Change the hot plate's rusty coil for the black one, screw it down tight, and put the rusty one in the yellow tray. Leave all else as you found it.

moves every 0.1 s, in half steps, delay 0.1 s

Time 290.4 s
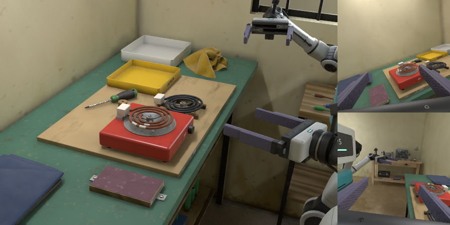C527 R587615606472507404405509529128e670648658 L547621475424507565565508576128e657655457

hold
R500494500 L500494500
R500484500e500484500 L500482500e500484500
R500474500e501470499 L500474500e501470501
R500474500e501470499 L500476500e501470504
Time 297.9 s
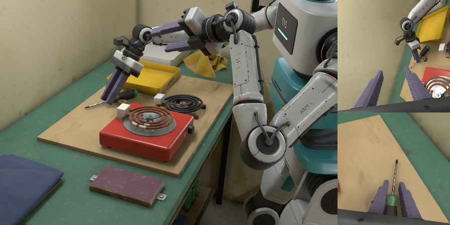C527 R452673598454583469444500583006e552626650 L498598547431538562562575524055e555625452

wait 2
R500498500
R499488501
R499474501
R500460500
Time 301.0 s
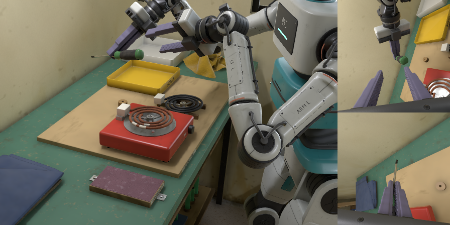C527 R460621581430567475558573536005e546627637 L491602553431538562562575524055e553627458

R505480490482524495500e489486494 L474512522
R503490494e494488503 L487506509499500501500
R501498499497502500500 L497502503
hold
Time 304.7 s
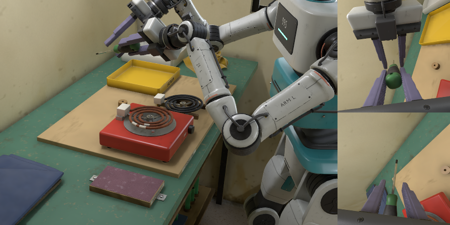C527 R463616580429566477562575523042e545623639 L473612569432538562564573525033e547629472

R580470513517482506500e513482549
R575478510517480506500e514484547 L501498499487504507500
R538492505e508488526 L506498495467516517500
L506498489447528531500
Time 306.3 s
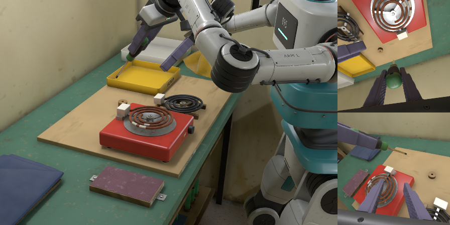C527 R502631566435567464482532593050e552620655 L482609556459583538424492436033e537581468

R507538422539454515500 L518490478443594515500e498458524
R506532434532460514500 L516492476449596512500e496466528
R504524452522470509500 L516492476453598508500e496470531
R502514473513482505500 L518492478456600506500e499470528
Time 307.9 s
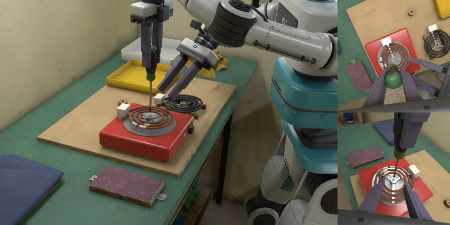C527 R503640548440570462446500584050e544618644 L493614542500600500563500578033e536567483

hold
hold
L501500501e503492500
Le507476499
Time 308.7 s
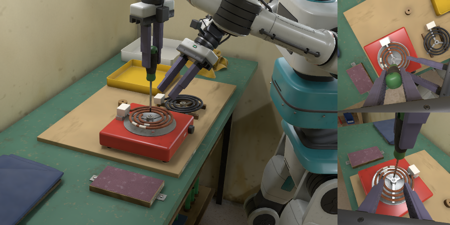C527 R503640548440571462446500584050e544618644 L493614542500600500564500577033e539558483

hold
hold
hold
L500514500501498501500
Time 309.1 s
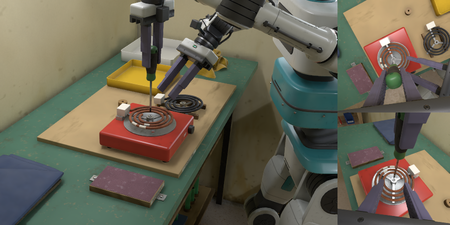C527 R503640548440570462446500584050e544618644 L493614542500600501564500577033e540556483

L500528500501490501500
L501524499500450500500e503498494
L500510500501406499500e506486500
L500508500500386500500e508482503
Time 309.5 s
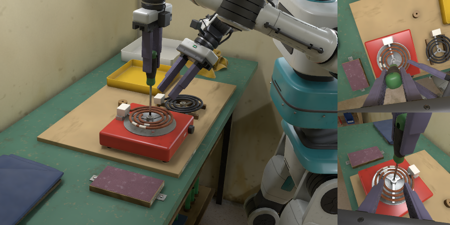C527 R503640548440570462446500584050e544618644 L493618541499600501531499595033e540556482

L500508500500380500500e508482506
L500508500500380500500e507484507
L500508500500382500500e507482510
L500508500500382500500e508480512
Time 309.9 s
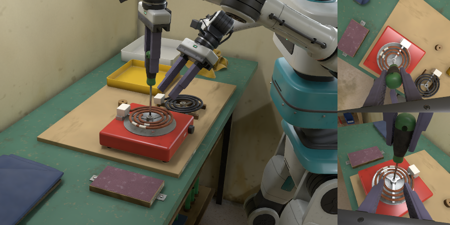C527 R503640548440570462446500584050e544618644 L493618541498600500446499584033e542552483

L500508500500380500500e507484513
L500508500500380500500e507484513
L500508500499380499500e507484516
L500506500499380499500e508484517
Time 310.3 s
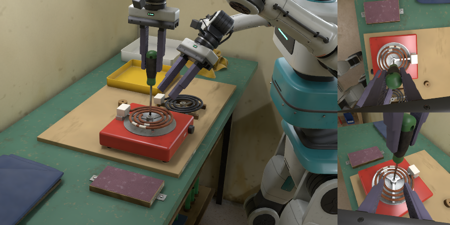C527 R503639548440570462446500584050e544618644 L493618542499600499400499509033e544548486

L500506500499382499500
L500506500499382499500
L500506500499380499500
R500500500 L500506500499380499500e500500503
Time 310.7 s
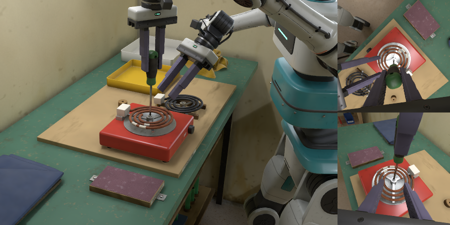C527 R503640548440570462446500584050e544618644 L493618542501600499431500428033e545545489

L501506499499382499500
L501506499499382499500e497506497
L501506499499380499500
L501506499499380499500e499504499
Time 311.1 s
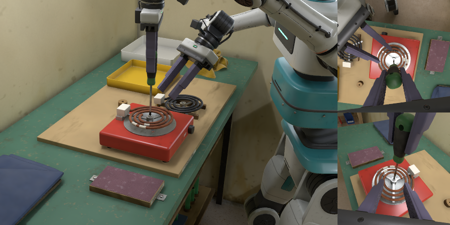C527 R503640548440570462446500584050e544618644 L493618542501600500513500401033e545545489

L500506500499380499500e496508496
L500506500499382499500
L501506499500392497500e497504494
L501496499500440500500
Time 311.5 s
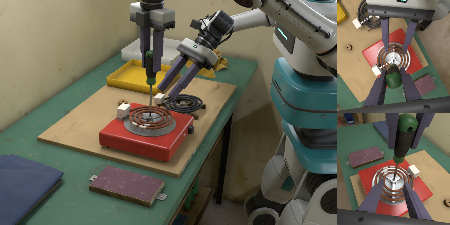C527 R503640548440570462446500584050e544618644 L493618542501600501584500445033e545546488

L501488499500496500500
L501482499499548499500
L501484501499582499500
L500492500500604500500
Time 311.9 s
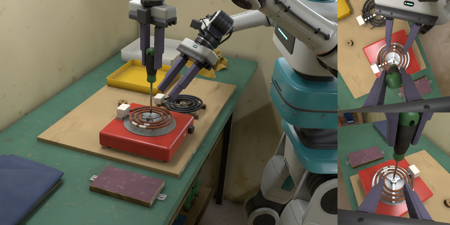C527 R503640548440570462446500584050e544618644 L493615542502600500566499425033e544547487

L500498500500614500500e492518494
L501500499500618500500
L500500500500618500500e492514497
L499500499500618500500
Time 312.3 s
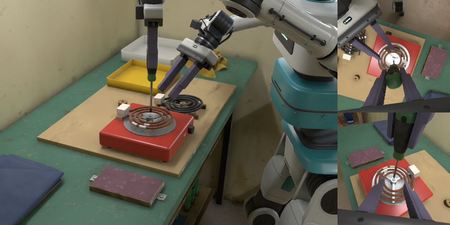C527 R503640548440570462446500584050e544618644 L493615542501600499484499401033e542551486

L499500499500618500500e496508498
L500500500500618500500
L500498500499618501500e496508496
L500500500499618501500
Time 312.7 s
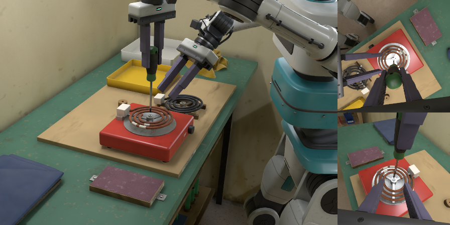C527 R503640548440570462446500584050e544618644 L493615541500600498413499450033e541554485

L500500500500618500500e496512493
L500500500500618500500
L500500500500618500500e496514490
L500500500500618500500
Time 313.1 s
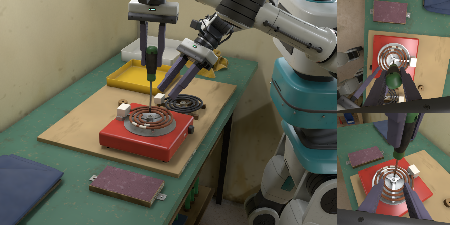C527 R503640548440570462446500584050e544618644 L493615541499600499407499537033e539557483

L499500501500618500500e494512497
L499500501500618500500
L499498501500618500500e496512496
L500500500500618500500
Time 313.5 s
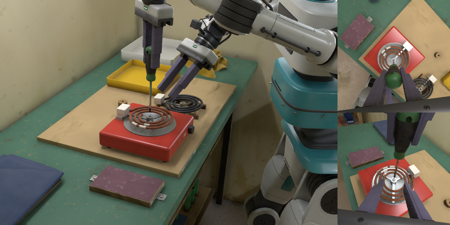C527 R503640548440570462446500584050e544618644 L493615542498600500481499598033e538560482

L500500500500618500500e497510497
L501500501500610500500
L500500500500596500500
L500500500500558500500
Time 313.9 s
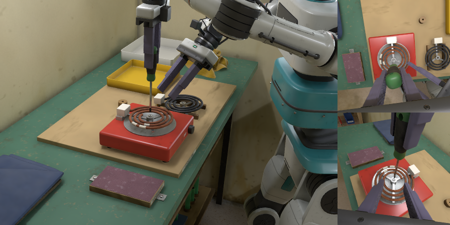C527 R503640548440570462446500584050e544618644 L493615542499600501550499587033e537563482

hold
L500500500500502500500
hold
L500502500500502500500
L501512501500506500500
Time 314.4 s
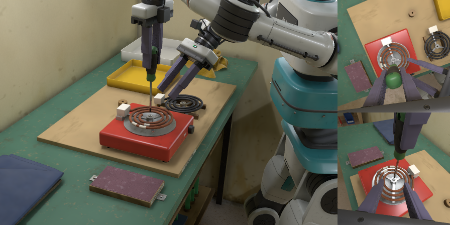C527 R503640548440570462446500584050e544618644 L493615542499600501557499582033e537563482

L501522501500500500500
L500518500500460500500e502498496
L500508500500414500500e504488499
L500506500500390500500e503490500
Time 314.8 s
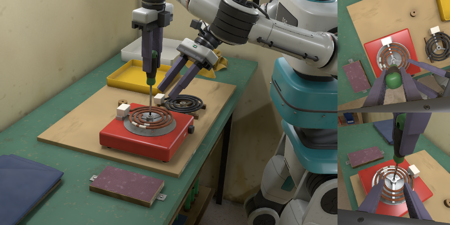C527 R503640548440570462446500584050e544618644 L493618542499600501540499592033e537563481

L500506500500384500500
L500506500500382500500e504488504
L500506500500382500500
L500506500500380500500e504488504
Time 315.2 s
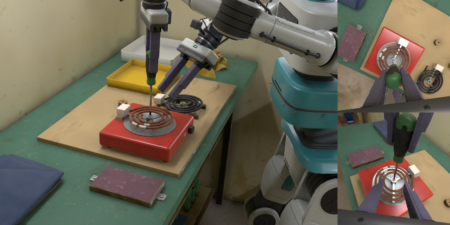C527 R503640548440570462446500584050e544619644 L493618542498600500456499590033e538561482

L500504500499380499500
L500504500499382499500e505486509
L501504499500382500500
L501504499500380500500e505486506
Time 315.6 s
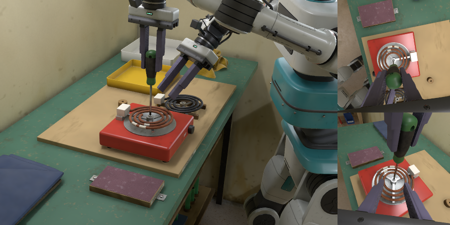C527 R503640548440570462446500584050e544618644 L493618542499600499402499521033e539558483

L500504500500380497500
L500504500500382497500e504486510
L501504501499382499500
L503504500500380500500e505484506
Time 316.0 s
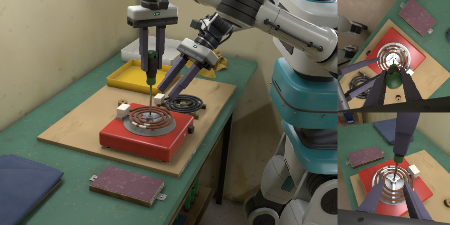C527 R503640548440570462446500584050e544618644 L493618542500600499422500437033e540554484

L501504501500380500500
L500504500500382497500e508484509
L500504500500382497500
L501504501500382500500e510482507
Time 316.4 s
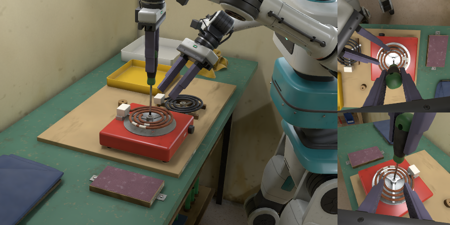C527 R503640548440570462446500584050e544618644 L493618542501600500501500400033e542551486

L501504501500382500500
L501504501501386499500e510480507
L500504500501398499500
L501496501500444500500
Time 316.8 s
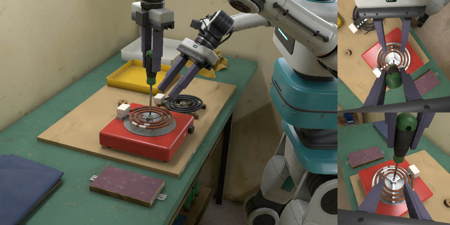C527 R503639548440570462446500584050e544618644 L493618542501600501577500436033e545546487

L500486503500500500500
L499482501500550500500
L500486500500584500500e494508500
L501492499500604500500e493510498
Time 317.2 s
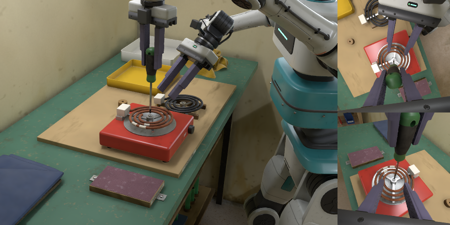C527 R503640548440571462446500584050e544618644 L493615542501600501563500422033e544547487

L501496499500614500500e490516495
L500500500500616500500
L500500500499618501500e490518498
L500500500499618501500
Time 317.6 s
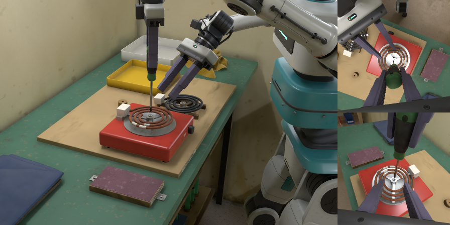C527 R503640548440570462446500584050e544618644 L493615542501600500492500400033e542551486

L500498500500618500500e493514496
L500500497499618499500
L499500499500618500500e495512494
L500502500500618500500
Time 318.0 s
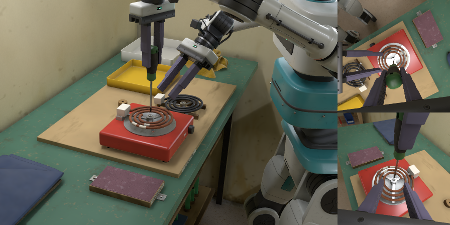C527 R503640548440570462446500584050e544618644 L493614542500600499411500454033e540554485

L500500500500618500500
L500500500500618500500e496512493
L500500500500618500500
L500498500500618500500e497510494
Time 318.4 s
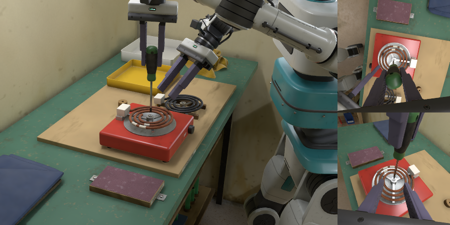C527 R503640548440570462446500584050e544618644 L493614542499600499408500540033e539558483

L500500500500618500500
L499498501501618501500e496512493
L500500500500618500500
L500500500500620500500e496512496
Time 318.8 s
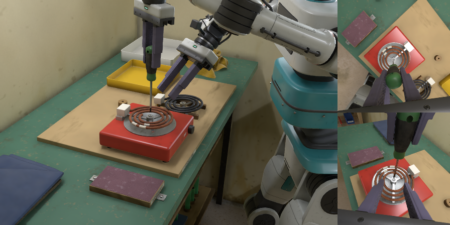C527 R503640548440571462446500584050e544618644 L493614542498600500463499593033e538561482

L500500503500618500500
L500500503500610500500
L501500501500596500500e497508500
L500500500500558500500
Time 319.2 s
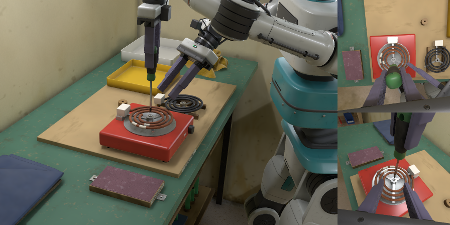C527 R503640548440570462446500584050e544618644 L493614542499600501546500589033e537563482

hold
hold
L500500500500500500500
L500502500
L500512500500504500500
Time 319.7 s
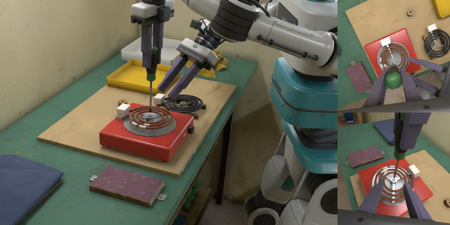C527 R503640548440570462446500584050e544618644 L493615542499600501560500580033e537563482

L500522500503498500500
L499518499503458500500
L500508497500414500500e503492497
L500504500500390500500e504484502
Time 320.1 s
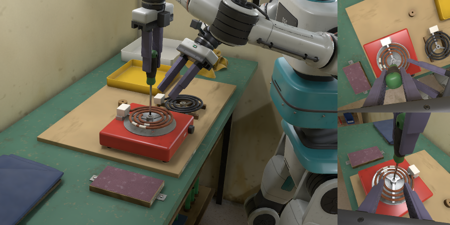C527 R503640548440570462446500584050e544618644 L493618542499600502542498591033e537564480

L500504500499384499500
L499504499499382499500e503488509
L501504499500380500500
L501504499500380500500e504486504
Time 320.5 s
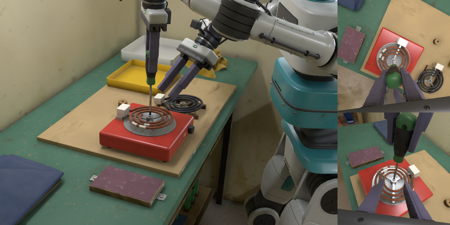C527 R503640548440570462446500584050e544618644 L493618542498600500458499591033e538561481

L501504499499382499500
L500504500499380499500e504486513
L501504499499380499500
L501504499500382500500e505486506
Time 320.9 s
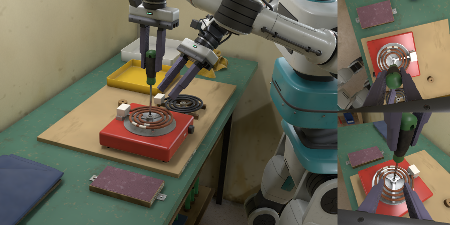C527 R503640548440570462446500584050e544618644 L493618542498600499403499523033e539558483

L501504499500382500500
L500504500499380499500e505486511
L500504500500380497500
L500504500499380499500e505486511
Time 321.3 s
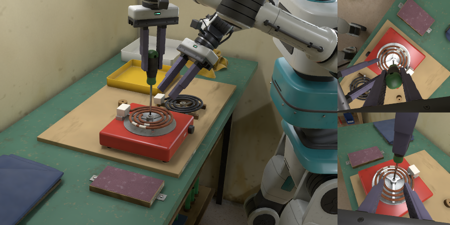C527 R503640548440570462446500584050e544618644 L493617542500600498421499439033e540555484

L501504501499382499500
L501504501500382500500e508484506
L500504500500380500500
L500504500500380500500e507484504
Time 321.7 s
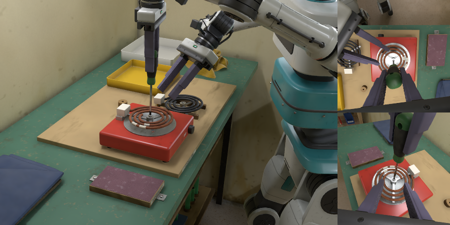C527 R503640548440570462446500584050e544619644 L493617542501600499499499400033e542552486

L500504500501382499500
L500504500500386500500e510480505
L500502500500398500500
L500494500500444500500
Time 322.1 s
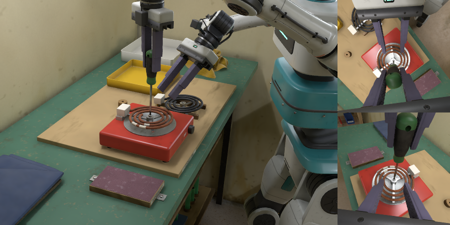C527 R503640548440570462446500584050e544618644 L493617542502600501575499434033e544548486

L500486500500498500500
L500482500500550500500e500500506
L500486500500584500500e496506504
L500492500499604499500e492516500
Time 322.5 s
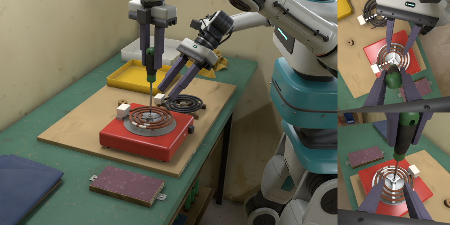C527 R503640548440571462446500584050e544618644 L493615542502600501568499427033e544548487

L500498500500614500500e490516498
L500500500500618500500
L501500499500618500500
L499498499500616500500e493512496
